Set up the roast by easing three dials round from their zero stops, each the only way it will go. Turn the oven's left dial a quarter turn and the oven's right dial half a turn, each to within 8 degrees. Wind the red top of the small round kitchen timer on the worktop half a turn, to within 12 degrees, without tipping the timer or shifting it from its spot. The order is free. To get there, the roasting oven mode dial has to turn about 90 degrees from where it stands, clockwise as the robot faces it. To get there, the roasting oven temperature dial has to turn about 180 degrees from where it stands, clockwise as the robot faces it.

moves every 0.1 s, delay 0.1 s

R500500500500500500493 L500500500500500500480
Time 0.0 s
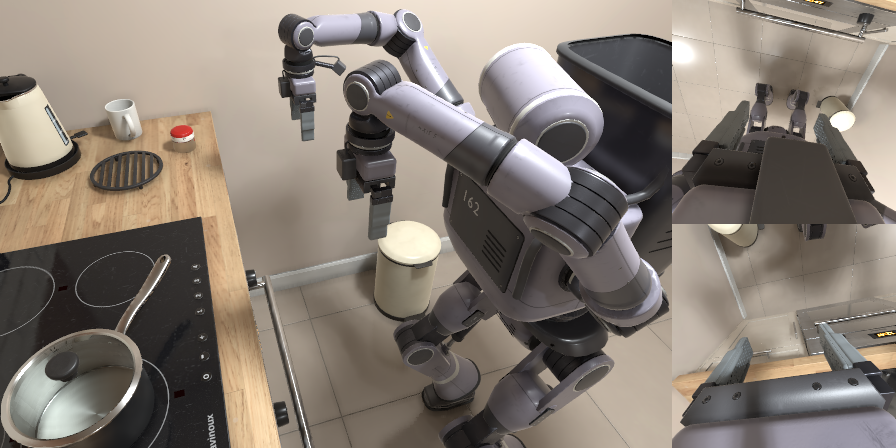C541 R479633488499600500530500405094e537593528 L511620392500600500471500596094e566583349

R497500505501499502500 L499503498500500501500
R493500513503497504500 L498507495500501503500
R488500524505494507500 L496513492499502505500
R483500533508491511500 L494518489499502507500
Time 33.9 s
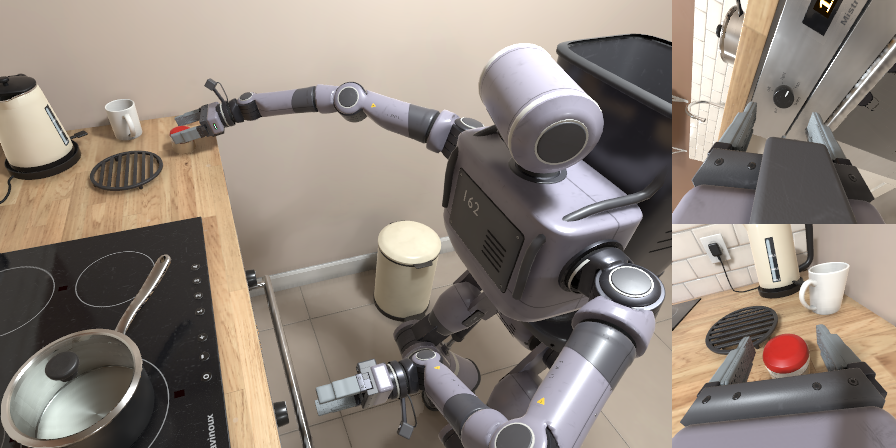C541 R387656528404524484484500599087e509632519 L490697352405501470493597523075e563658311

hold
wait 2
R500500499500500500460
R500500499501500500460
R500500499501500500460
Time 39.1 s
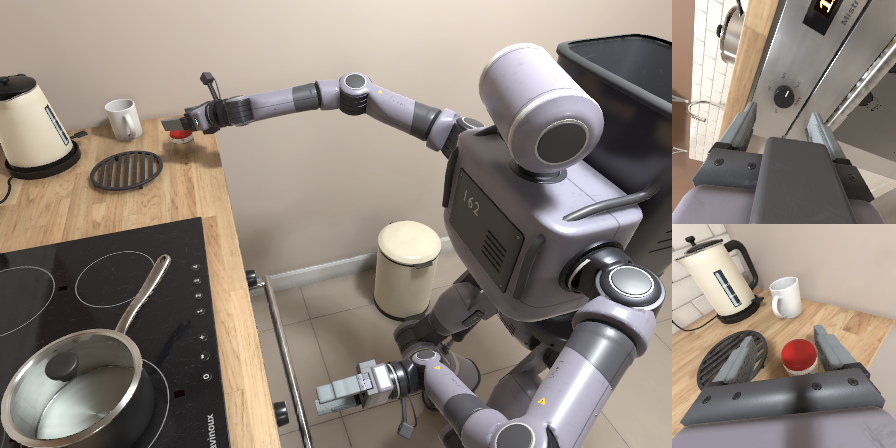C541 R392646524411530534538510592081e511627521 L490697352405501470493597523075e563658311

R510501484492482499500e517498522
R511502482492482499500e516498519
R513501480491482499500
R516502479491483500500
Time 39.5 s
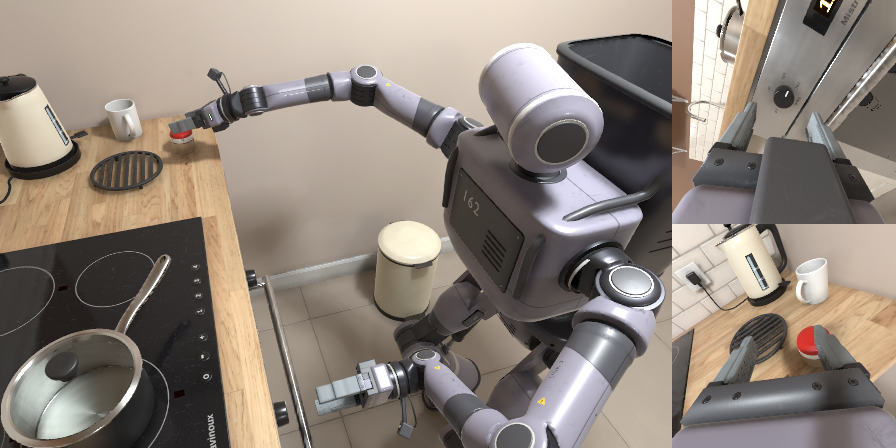C541 R396645517406534506514520597081e518626531 L490697352405501470493597523075e563658311

R518501476491483501500
R521500473491483501500
R524499470491483502500
R527500468491483503500
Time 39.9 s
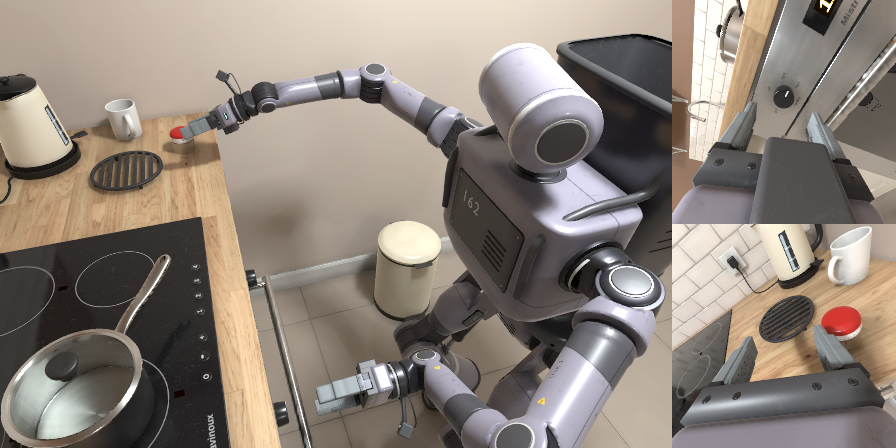C541 R404646507408532479490533594081e524628538 L490697352405501470493597523075e563658311

R529500465491484504500
R532499462491484505500
R535498460491485505500
R537498459491486506500
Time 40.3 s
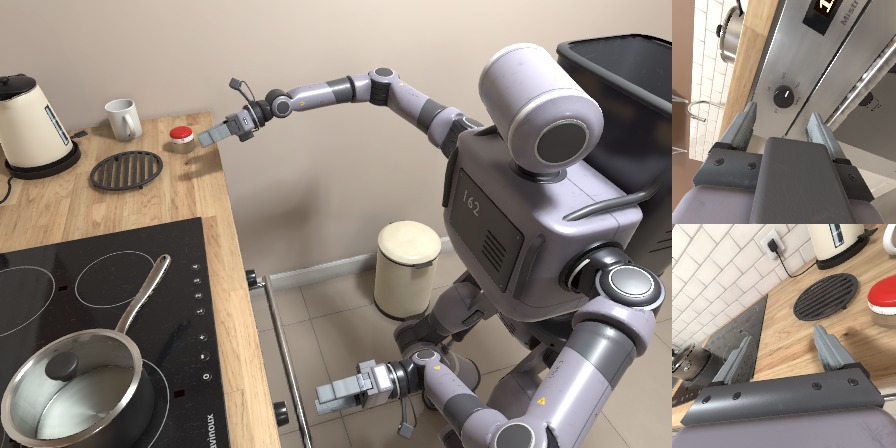C541 R416645493414522454467543584081e530634544 L490697352405501470493597523075e563658311

R538499457492487506500
R538502457494488506500
R537506458495491507500
R536511458496493507500
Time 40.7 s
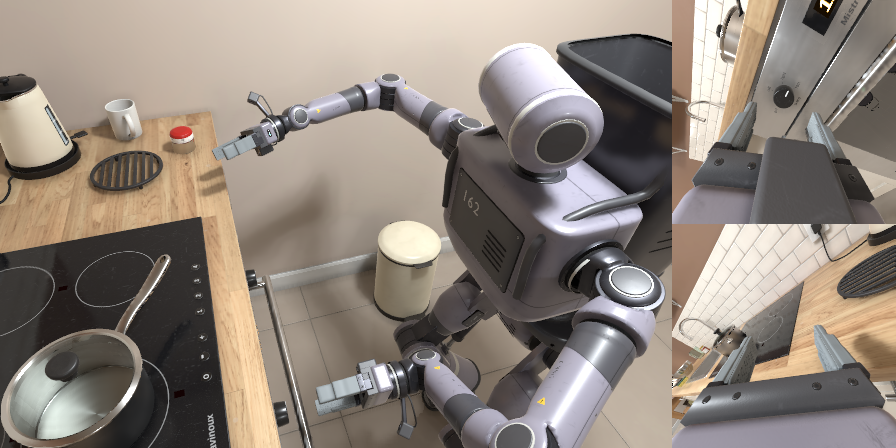C541 R432645476423509437448548571081e535640548 L490697352405501470493597523075e563658311

R534516458498496507500
R532522459499498507500e495506496
R528529462501502506500e489509493
R524536466503506505500e483511489
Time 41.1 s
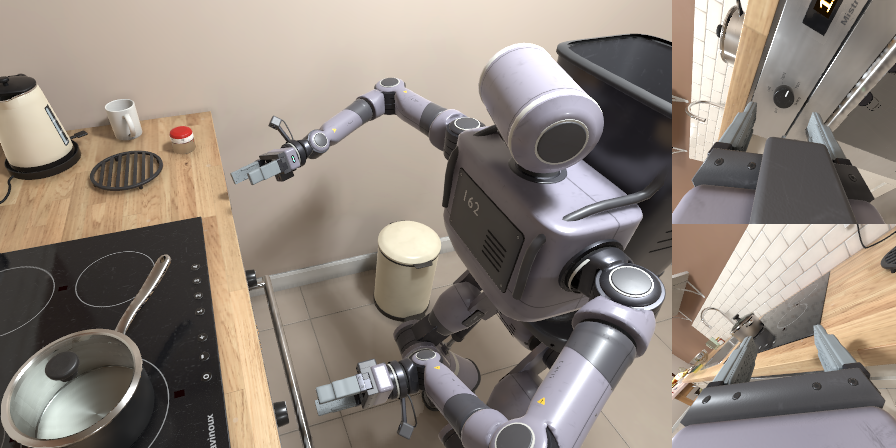C541 R446651459426499432439545566081e536643548 L490697352405501470493597523075e563658311

R519540470504509505500
R515543473505511504500
R512545477506513503500
R509546478507515503500
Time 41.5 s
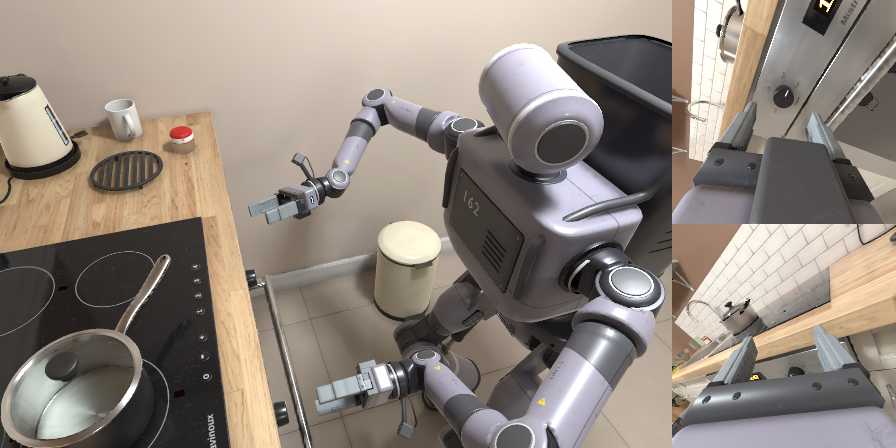C541 R455668446419497441445537574081e527649542 L490698352405501470493597523075e563658311

R505547478507515503500
R501546477507515502500e473531454
R495540479506513501500e478527454
R489533480505511501500
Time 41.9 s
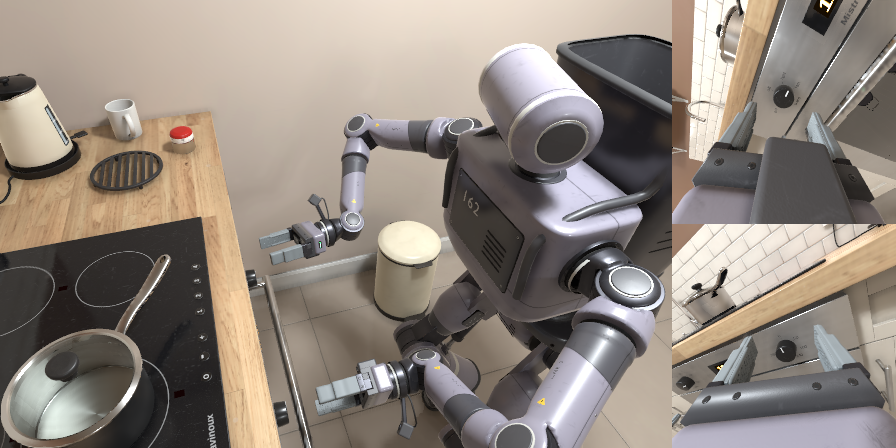C541 R457687437409499459461528588081e515661525 L490697352405501470493597523075e563658311

R485522485504507501500
R485511490502504500500
R488504495
R492502497
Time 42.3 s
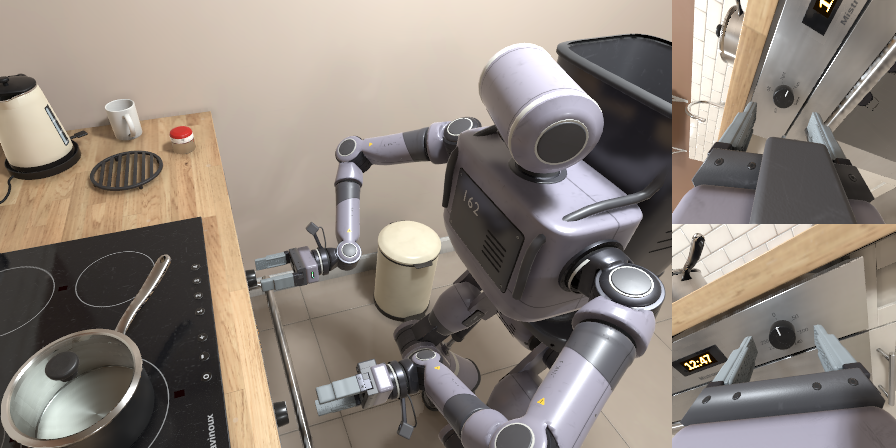C541 R452697430405499470471522593081e511668512 L490698352405501470493597523075e563658311

R496500499
hold
hold
hold
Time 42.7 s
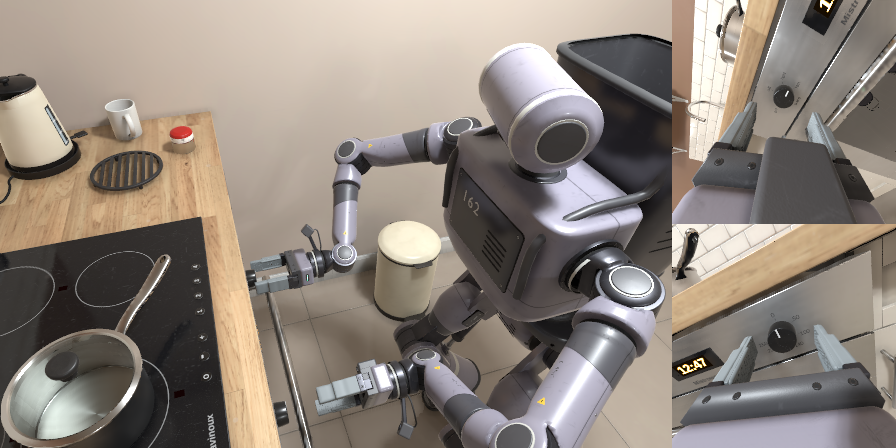C541 R450697429404500470471522593081e510668511 L490697352405501470493597523075e563658311

R496499497500500500460
R493498495500501500460
R494498495500501500460
R498499498500500500500
R500500500500500500460
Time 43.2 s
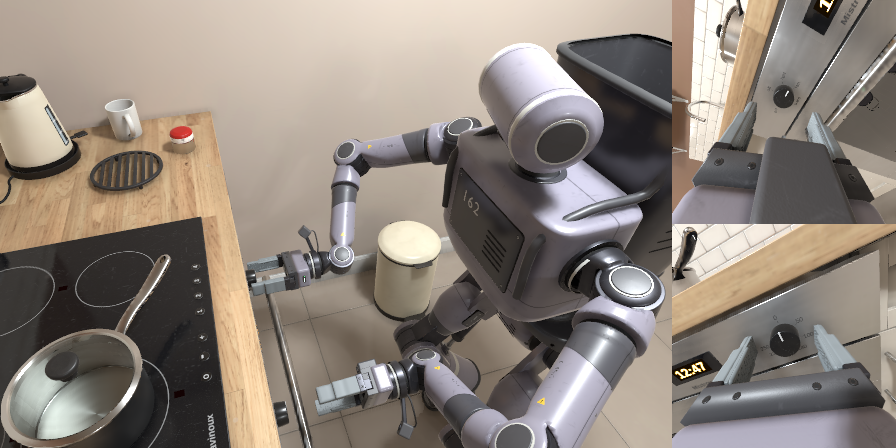C541 R448697428404500471472522593079e509668509 L490698352405501470493597523075e563658311

R500500501500500500460
R501500499500500500460
hold
hold
R501500499499499500500
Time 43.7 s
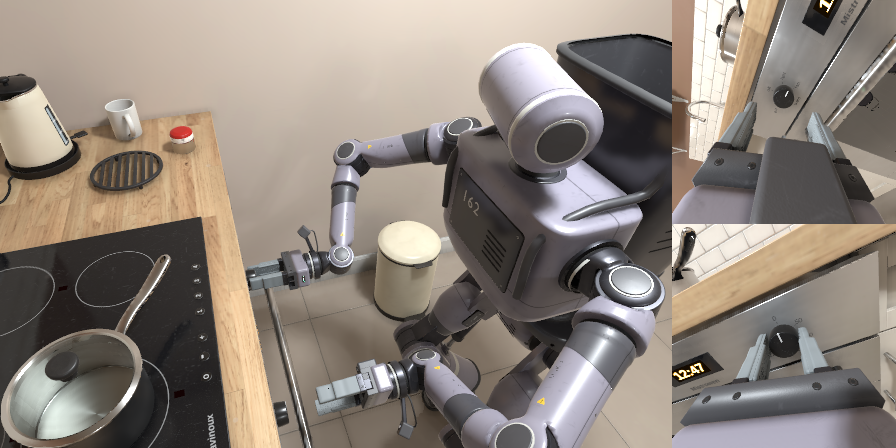C541 R448697428404500472472522593041e509668509 L490698352405501470493597523075e563658311

R501500499492499498500
R501500499482499495500
R501500499470499492500e505508503
R501500499461499489500
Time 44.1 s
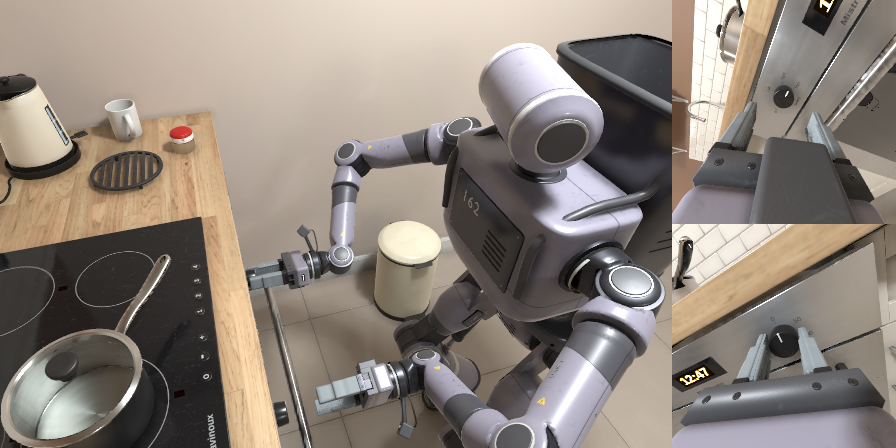C541 R448697428404500472473533590040e510669509 L490698352405501470493597523075e563658311

R501500499457500488500
R501500498456500488500
R501500498456500488500e508513502
R501500498456499488500
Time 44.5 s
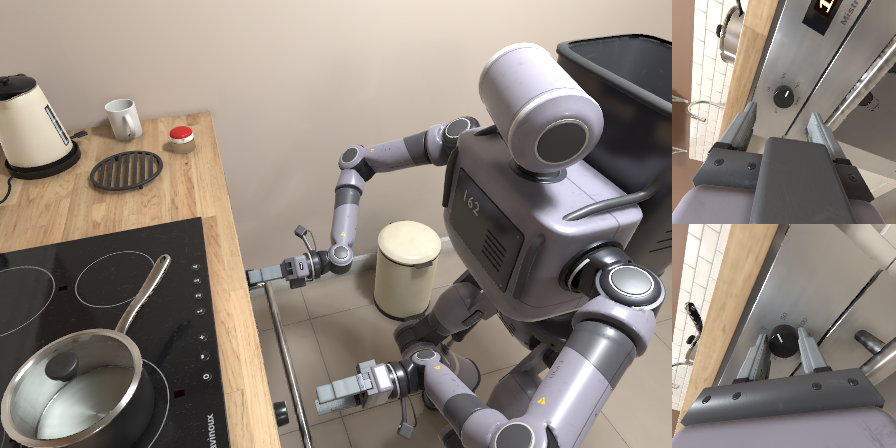C541 R447697428404500472484581556040e513675511 L490697352405501470493597523075e563658311

R501500498455499488500
R501500498456500488500e509513501
R501500498455500488500
R501500498456500489500
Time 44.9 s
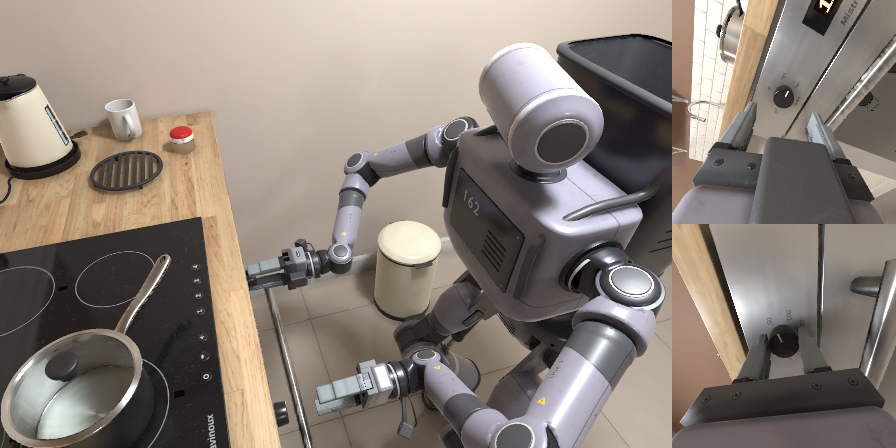C541 R447697428404501471502600498040e517680512 L490697352405501470493597523075e563658311

R501500498456500489500
R501499498456500489500e510514498
R501499498456501489500
R501499498456501488500
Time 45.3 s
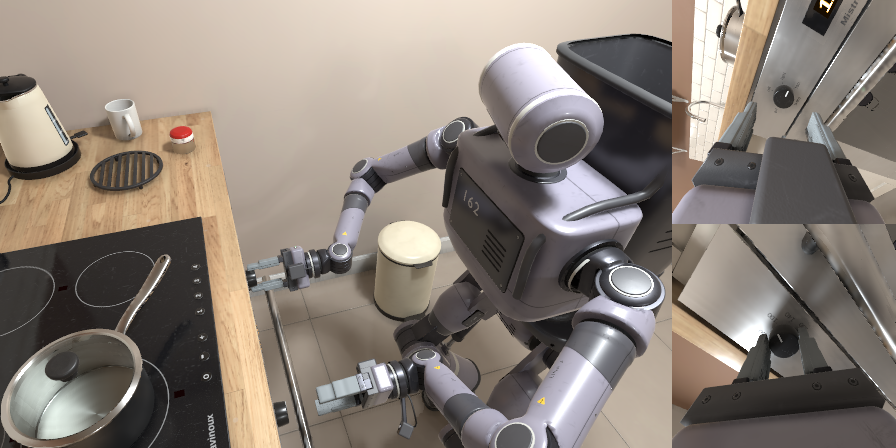C541 R447697428404501470519578441040e521685513 L490698352405501470493597523075e563658311

R501499498455501488500e512515495
R501499498456501488500
R501499498458502489500
R501499498462502490500e511513493
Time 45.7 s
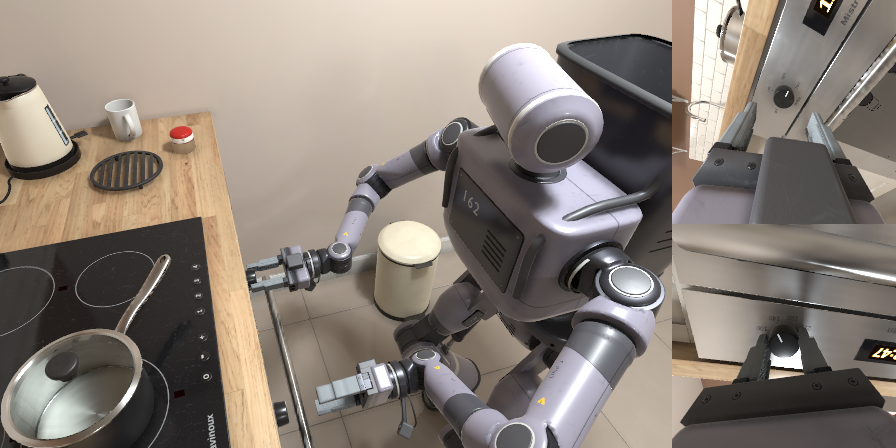C541 R448697428405501470530525408040e526691512 L490697352405501470493597523075e563658311

R501499498471502492500
R501499498480501494500
R501499499489501497500
hold
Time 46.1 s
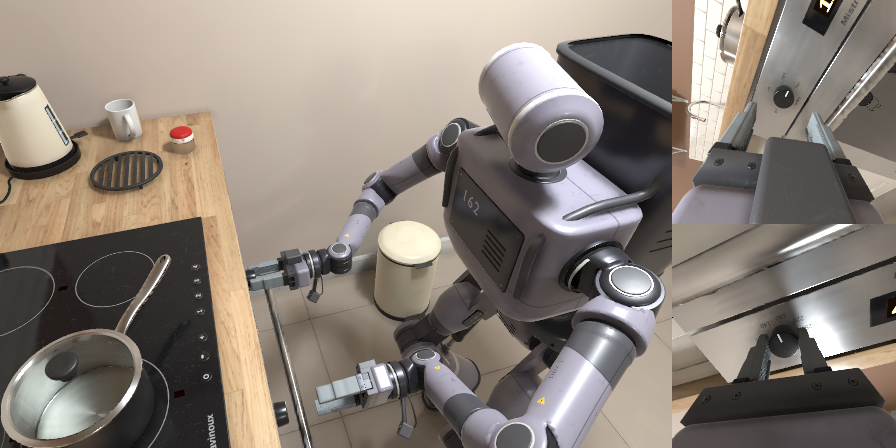C541 R448697428405500470530481406040e530695510 L490697352405501470493597523075e563658311

hold
R500499499500501500534
hold
hold
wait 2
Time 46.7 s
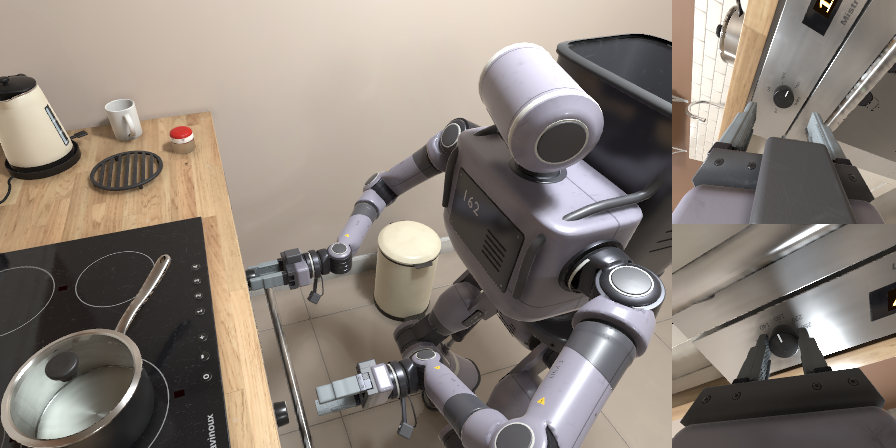C541 R448697428405500470529477407040e530695510 L490698352405501470493597523075e563658311

hold
R501501500
R506500501
R511500503
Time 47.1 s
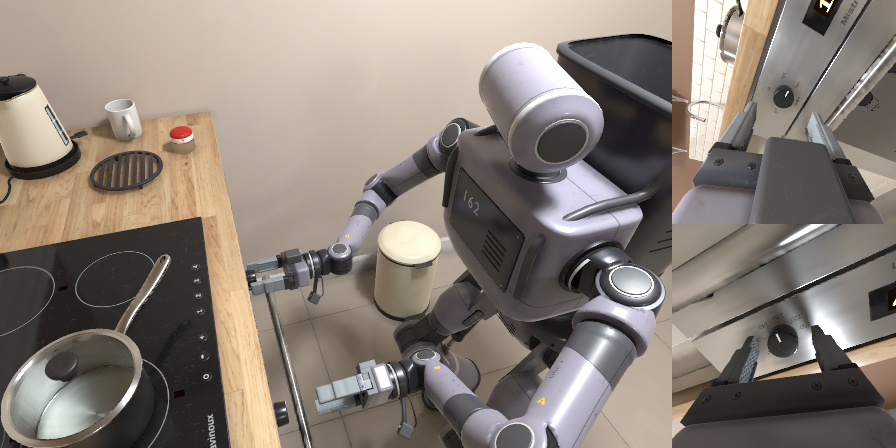C541 R448697428404500471529477407074e530695510 L490698352405501470493597523075e563658311

R518500506
R523500507
R525500507e509501512
R524500507e508500512
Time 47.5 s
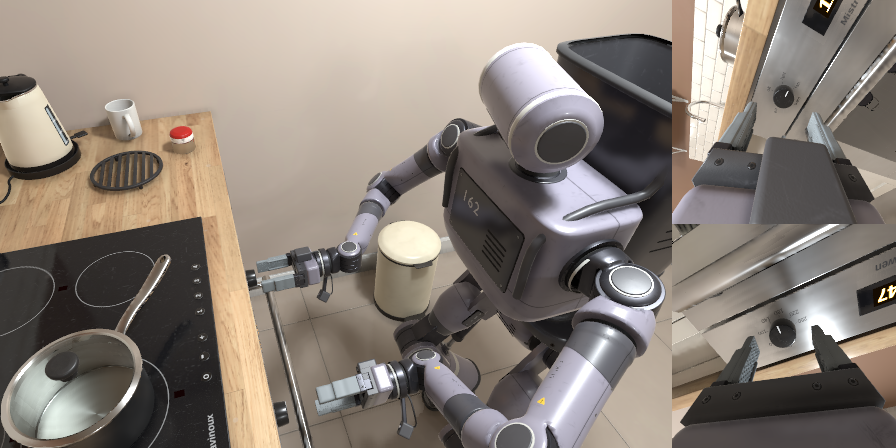C541 R455697430404500471529478407074e534696513 L490698352405501470493597523075e563658311

R521500506
R517499505
R512500503
R508500502
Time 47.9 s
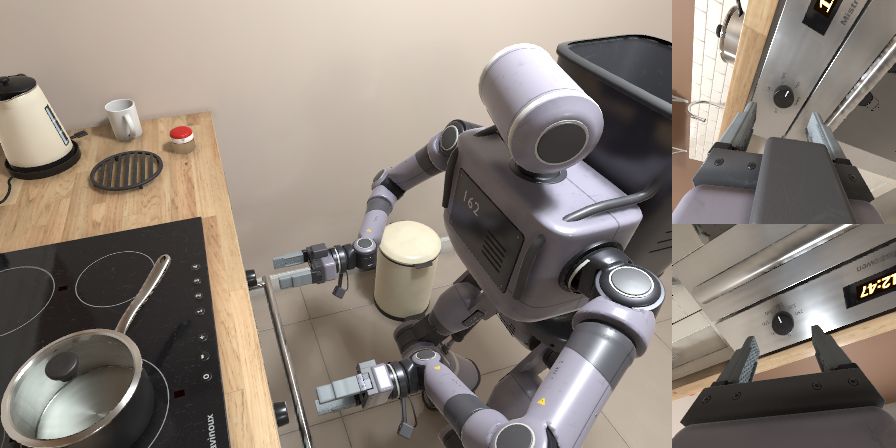C541 R464697432404500471529478407074e537696518 L490697352405501470493597523075e563658311

hold
hold
hold
hold
